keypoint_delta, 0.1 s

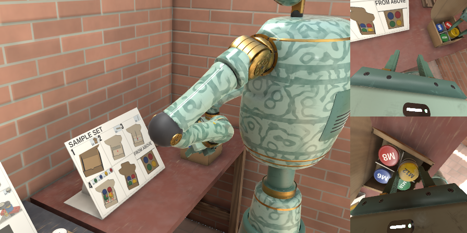R 180 708 1467, 0 100 4, 99 -1 17, 53. L 82 602 1147, -35 72 59, 86 0 51, 47. Base. Camera 784, 1 37 93, 100 -1 0

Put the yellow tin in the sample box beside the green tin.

R502504500510501502490501498 L501500500 B500500500
